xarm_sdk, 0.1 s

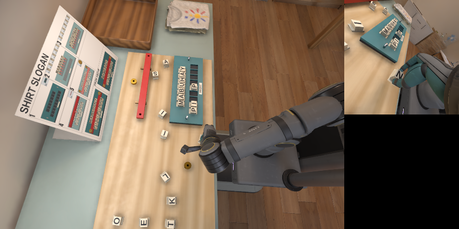R 348 38 76, 0 1 -100, -26 -97 -1, 11, tips 13 21 104, 13 53 105, 6 37 57. Base. Camera 500 223 739, -4 -38 -93, -100 -7 7
arm.set_servo_cartesian([348.0, 38.3, 75.9, -179.5, 0.2, -14.9])
arm.set_gripper_position(119)
arm.move_thumb(12.9, 21.0, 104.5)
arm.move_index(12.7, 53.2, 105.5)
arm.move_middle(5.8, 36.6, 57.1)
base.move(0.0, 0.0, 0.0)

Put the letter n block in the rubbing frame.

arm.set_servo_cartesian([383.2, -24.5, 106.7, -179.5, 0.2, -0.4])
arm.set_gripper_position(0)
arm.move_thumb(13.7, 29.2, 102.8)
arm.move_index(13.8, 45.6, 103.5)
arm.move_middle(5.8, 36.6, 54.4)
base.move(0.0, 0.1, 0.0)
